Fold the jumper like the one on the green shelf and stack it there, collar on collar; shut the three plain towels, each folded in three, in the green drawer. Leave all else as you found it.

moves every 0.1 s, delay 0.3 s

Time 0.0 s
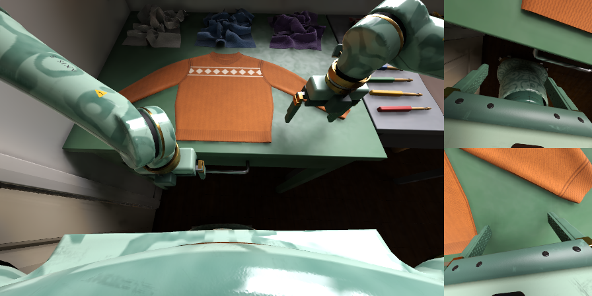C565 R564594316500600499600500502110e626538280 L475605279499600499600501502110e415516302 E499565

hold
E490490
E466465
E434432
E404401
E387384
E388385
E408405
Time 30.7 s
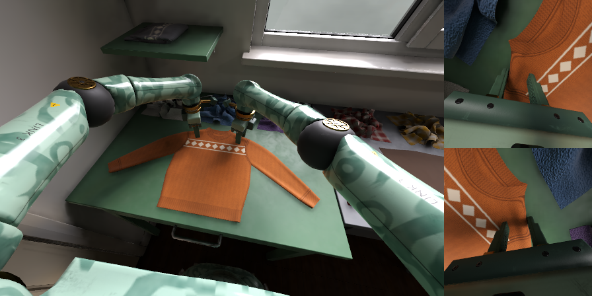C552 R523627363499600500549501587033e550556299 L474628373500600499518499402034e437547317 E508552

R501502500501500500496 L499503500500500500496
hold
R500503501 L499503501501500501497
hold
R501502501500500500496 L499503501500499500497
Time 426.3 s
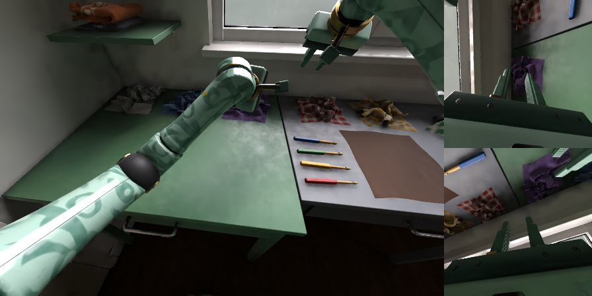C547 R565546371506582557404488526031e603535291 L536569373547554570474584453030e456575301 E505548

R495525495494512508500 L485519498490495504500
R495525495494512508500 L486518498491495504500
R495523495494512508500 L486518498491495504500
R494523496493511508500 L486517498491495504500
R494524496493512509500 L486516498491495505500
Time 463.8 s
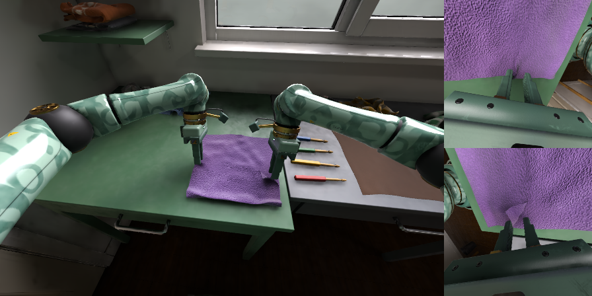C547 R543606319491591459505541591022e600551291 L483605332501591459490459409022e427549309 E505548

R500500501503500500500 L500501501503499500500
R500501503507501500500 L500502502507499499500
R500502506511501499500 L500502504511499499500
R501502509514501498500 L500502507514499500500
R501502512514501498500e504507496 L500502508514499500500
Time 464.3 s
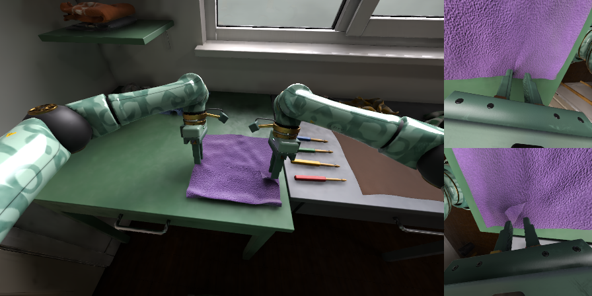C548 R543606319492592462505538592022e600551291 L483606332501592462491462408022e426549309 E505548

R501501515513501498500 L501501509513499499500
R502501518511500497500 L501500511511499500500e496506498
R502500520510500497500 L501499513510500500500
R502499521508500498500 L501499514508500500500
R502497520506500499503 L501497514506500501503
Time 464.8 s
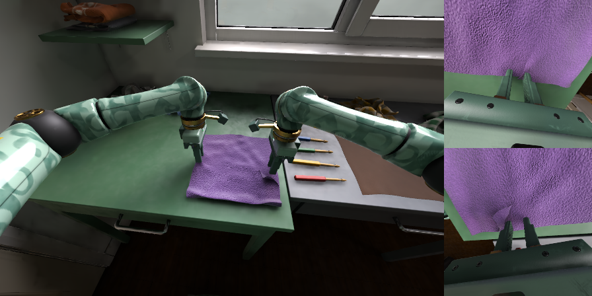C547 R544607326495599485508515599022e603554289 L483607337502599485492485402022e421551307 E505548

R502494519504500499500 L502494515504500501500
R502491518 L502491515
R502488516502500499500 L502489515502500500500
R502488516502500499504 L502488515502500501504
R503490517 L502490515
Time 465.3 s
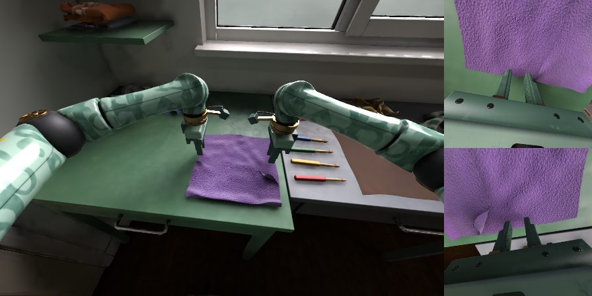C547 R545606337498600496508504600025e600554290 L484605345501600496492496400025e422552307 E505548

R502494517501500499500 L501494516501500500500
R502497517 L501497516
R502498518 L501499516
R503499518501500500500 L502500516501500500500
R502500518 L502500517
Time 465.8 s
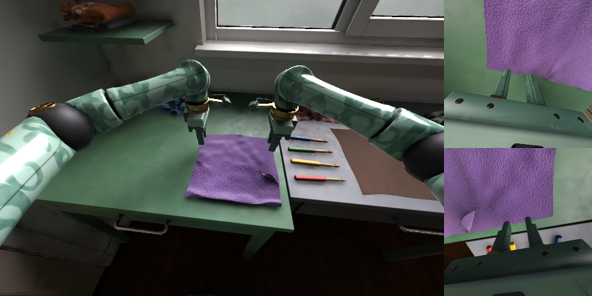C547 R546601346499600498508502600029e595551293 L485601354500600498492498400029e428549309 E505548

R502500519 L502500517
R502500519 L502500516
R502501515 L501501513
R501501510502500500500 L501500510
R500500505 L501500505
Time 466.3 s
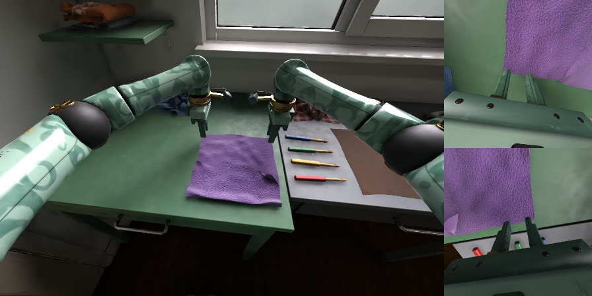C547 R547601357499600498508502600029e588550296 L485601363500600498492498400029e436548310 E505548

hold
R500499500 L500499500501500500500
hold
L500500499
R501501499 L499502498
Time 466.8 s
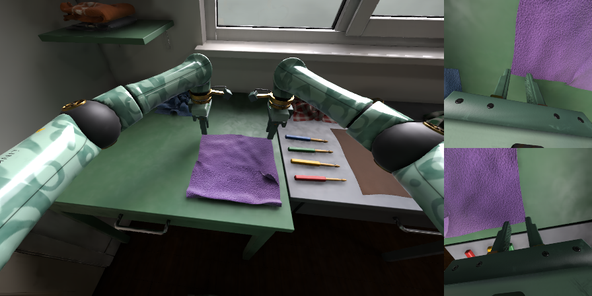C547 R547602360499600499508501600029e584550298 L486602367500600499491499400029e441548311 E505548

R501503499 L498504498501499500500
R501506499500501500500 L498506499
R501508499501501499500 L498508499501500501500
R501510499 L498509498
R501510499 L499509499
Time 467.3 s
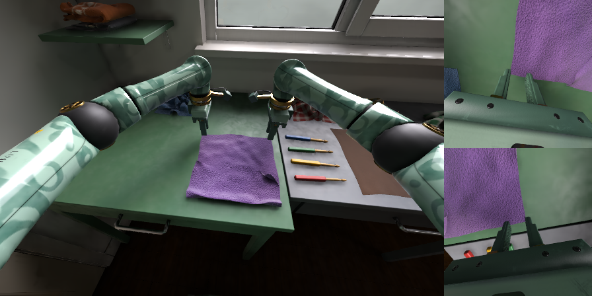C547 R548603360499600500508500600029e584551298 L485604367501600500492500400029e440549310 E505548

R500507499 L500508500
R500504500 L501505499
R500502499 L500502499
hold
hold
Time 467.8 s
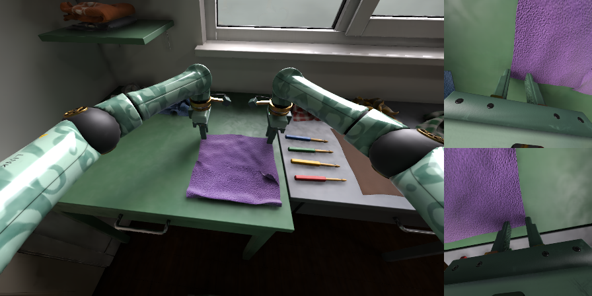C548 R548608360500600500509500600029e584553297 L485608366500600500492500400029e440551310 E505548

hold
R500500500 L500500499
R500501500 L500501499
R499502499 L500502499
R500503499 L500503500
R500503499 L500503500
R500502500 L500502500
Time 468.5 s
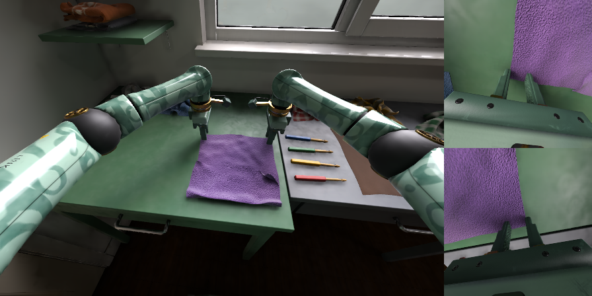C547 R548609360500600500509500600029e584554297 L485609366500600500492500400029e440552310 E505548

R500502500 L500502499
R500503500 L500502499
L500503499
L500503500
hold
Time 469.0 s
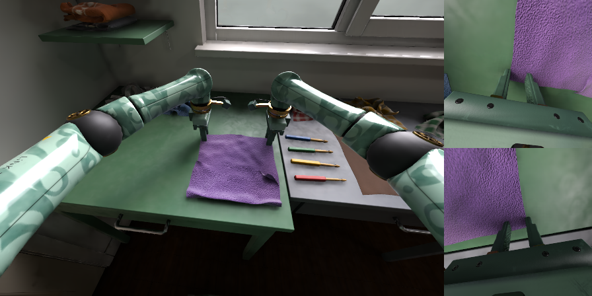C547 R548610360500600500509500600029e584555297 L485610366500600500492500400029e440553310 E505548

hold
R500503500500500500496 L500503500500500500497
R500503499 L500503499
R500503499500500500497 L500503499501500500496
R500503498 L500503498
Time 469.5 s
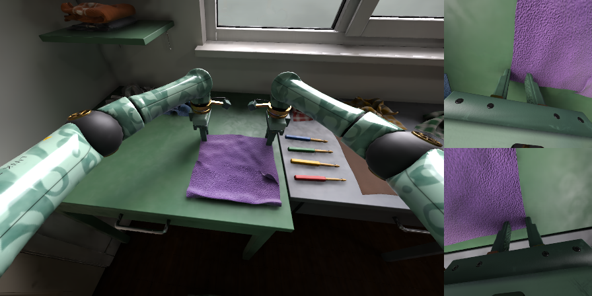C547 R548610361500600500509500600027e583555297 L485610367500600500492500400028e440553310 E505548

R500503498500500500497 L499503498500500500497
hold
R500503498500500500496 L500503498500500500497
hold
R500503498500500500497 L500503498500500500496
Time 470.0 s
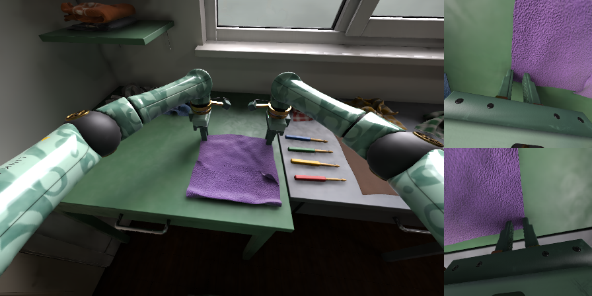C547 R548610360500600500509500600019e584555297 L485610366500600501492501400019e439553310 E505548

hold
R500503498500500500494 L499503498500500500494
R500503498500500500494 L499503497500500500494
R500503498500500500495
hold
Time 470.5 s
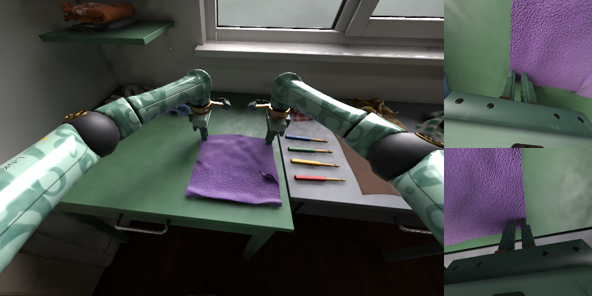C547 R548610359500600500509500600012e585555297 L485610365500600501492501400012e438553310 E505548

hold
L500504499
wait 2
R501502499 L500503499499500500500
R501501499 L500501499
R501500500499500500500 L500500499498500500500
R501498500499500500510 L500498499498500500508
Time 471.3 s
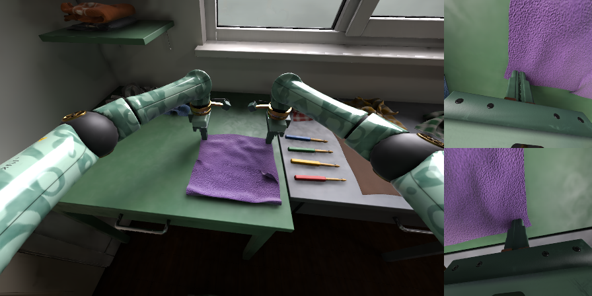C547 R548610359500600501509499600000e585555297 L485610365500600501492501400002e438554310 E505548

R500497500 L500496499
R500496500499499500529 L500495500499500500525
R500496501 L500496500
R500498501500500500500 L500498501
hold
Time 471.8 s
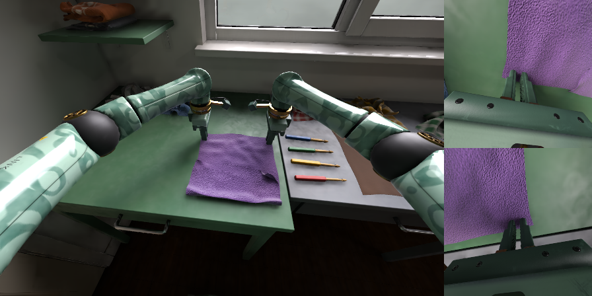C548 R548609359500600500509500600010e585555296 L485610364500600499492499400010e438553310 E505548

hold
hold
R500500500 L500501500
R500501500
hold
L500500499
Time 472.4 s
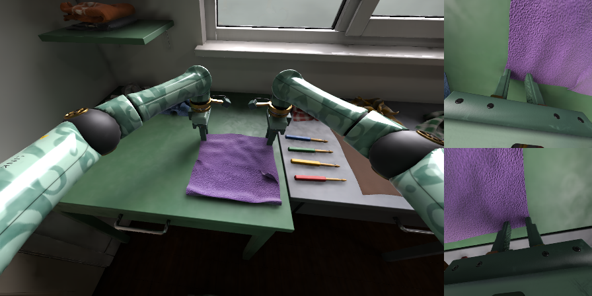C547 R548609359500600499508501600029e584554297 L485609365500600498492498400029e439552310 E505548

hold
hold
L500500500
R499501499 L500501500
R500502499 L500502499
R500503500 L500503499
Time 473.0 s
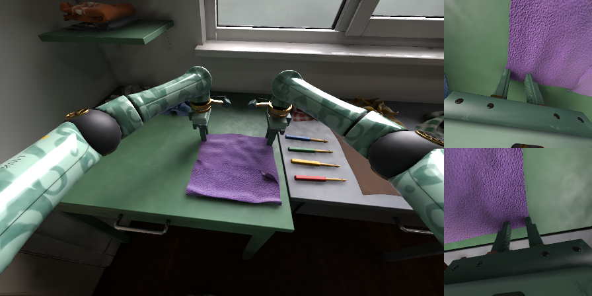C547 R548609359500600499508501600029e584554297 L485609365500600498492498400029e440552310 E505548

R500503500 L500502499
R500503499 L500502499
R500503499 L500503500
hold
R500502499500500500500
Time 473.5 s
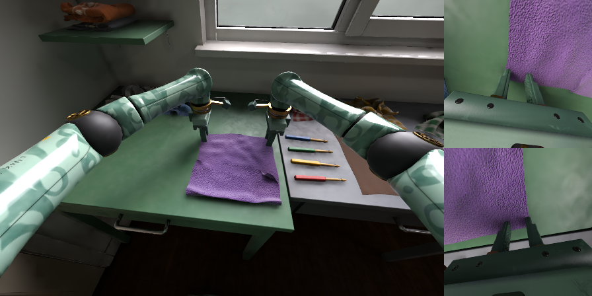C547 R548610360500600499508501600029e584555297 L485610365500600498492498400029e440553310 E505548

hold
hold
R500503500500500500497 L500503500500501500497
R500503499 L500503499
R500503498499500500496 L500503498500500500497
R500503498 L499503498
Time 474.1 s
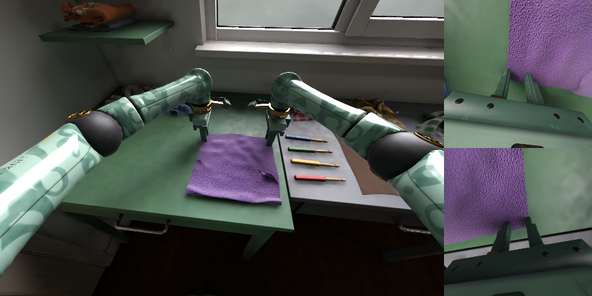C547 R548610360500600500508500600029e584555297 L485610365500600499492499400028e440553310 E505548

R500503498500500500496 L499503497500500500496
R500503497
R500503497499500500497 L500503498499500500496
R500503497 L500503497
R500503498500500500496 L500503497500500500496
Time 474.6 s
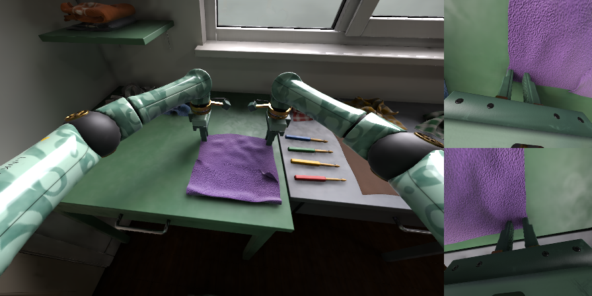C547 R548610359500600500508500600019e585555297 L485610365500600500491500400019e438553310 E505548

R500503497
R500503497499500500493 L499503497499500500494
R500503497499500500494 L499504497499500500494
R500503498500500500495 L499504498499500500495
L500503498
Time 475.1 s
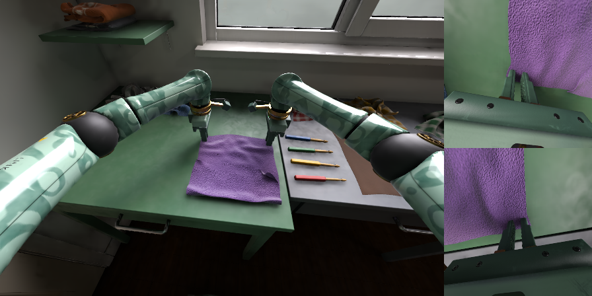C547 R548610358500600500508500600013e586555296 L485610364500600500491500400012e438554310 E505548

hold
hold
L500504499
L500504499500500500500
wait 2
R500502499 L500502499
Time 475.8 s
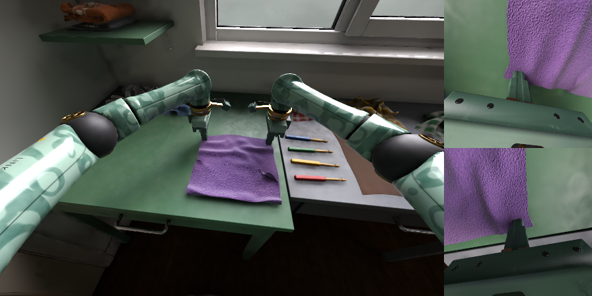C547 R548610358500600500508500600000e586555296 L485610363500600499492499400000e437554310 E505548

R500500499499500500510 L500501499499500500510
R500498499499500500507 L500498499499500500507
R500496499500500500514 L499496498500500501514
R500494499500500500500 L499495499
R500494498500500500521 L500494498500500500521
R499496497 L500495497
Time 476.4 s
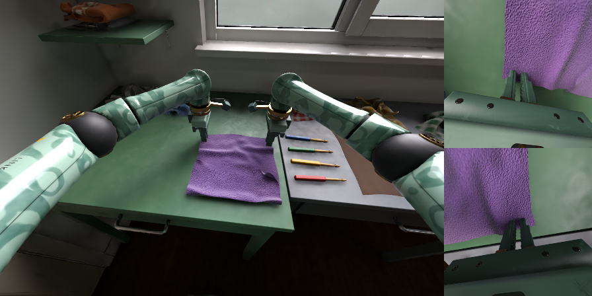C547 R548610357500600499508501600010e586555296 L485610363500600498492498400005e437553310 E505548

R499498496500500500511 L499496496500500500511
R499498496 L499497495
R499498496 L499498495
hold
hold
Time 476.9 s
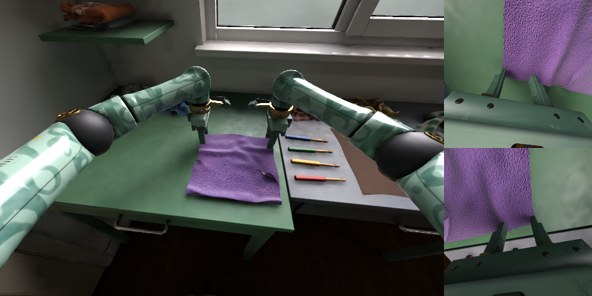C547 R547608356500600499508501600046e587554296 L485608362499600499492499400046e435552310 E505548

hold
R501501502 L501500503
R501502505500501500500 L501501506
R501504504 L501504505
R500505502 L500505501
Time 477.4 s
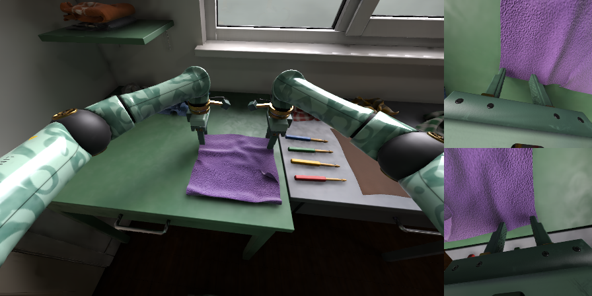C547 R547607355500600499508501600046e588554296 L484607361499600499492499400046e434552310 E505548

R500503500 L500503500
hold
hold
hold
R500500499 L500500499
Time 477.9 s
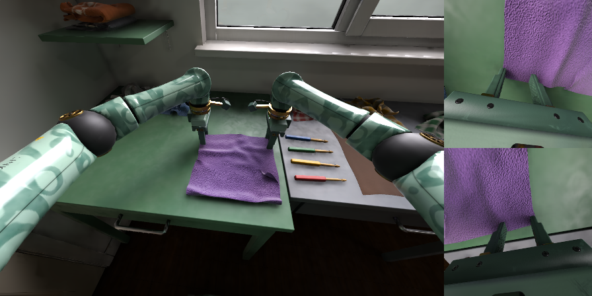C547 R548609357500600499509501600046e586555296 L485609363499600499492498400046e437553310 E505548

R500501499 L500501499
R500502499 L499503499
R500503500 L499503499
R500503500 L500503499
L500503500
L500504500
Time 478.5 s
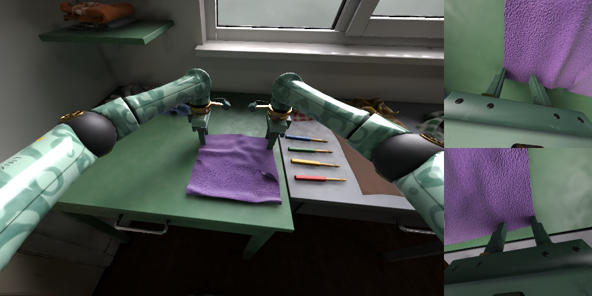C547 R548610357500600499509501600046e586555296 L484610363499600499492499400046e437554310 E505548

hold
hold
hold
R500503499500500500497 L500503499500500500497
L500503498
R500503498499500500496 L500503498499500500496
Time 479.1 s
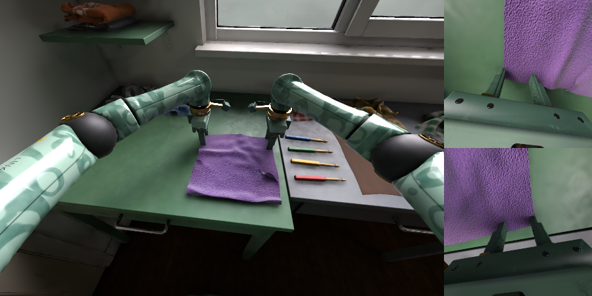C547 R548610357500600499509501600046e586555296 L485611363500600499492499400046e437554310 E505548

R500503497 L500503497
R500503497500500500496 L500503497500500500496
R500502497
R500502497499500500497 L499503497499500500497
R500503497 L499503497
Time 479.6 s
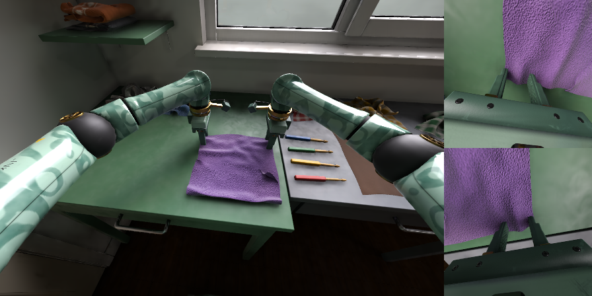C547 R548610357500600499509501600036e586555296 L485610362500600499492499400035e436554310 E505548

hold
hold
hold
R500503498500500500496 L500503498500500500496
L499503497
R500503497499500500496 L499503497499500500496
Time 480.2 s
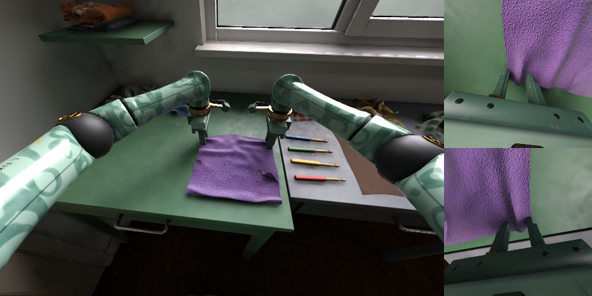C547 R547610356500600499509501600033e587556296 L485610362500600499492499400032e435554310 E505548

R500503497 L499503497
R500503497500500500496 L500503497500500500496
hold
R501503497499500500496 L499503497499500500496
R501503497
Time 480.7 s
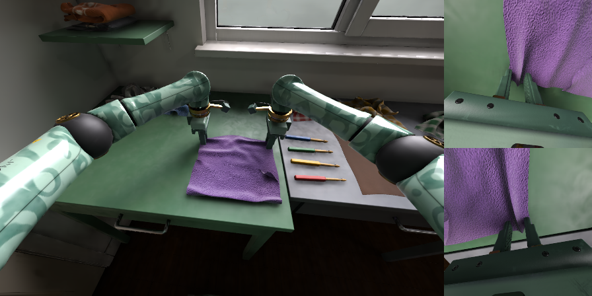C547 R547610355500600499509501600025e588556296 L484610361500600499492499400024e434554309 E505548

R500503497500500499496 L500503497500500500496
R500503497 L500503497
R500503497499500500494 L499503497499500500494
R500503497499500500494 L499503497499500500494
R500503498499500500495 L499503498500500501495
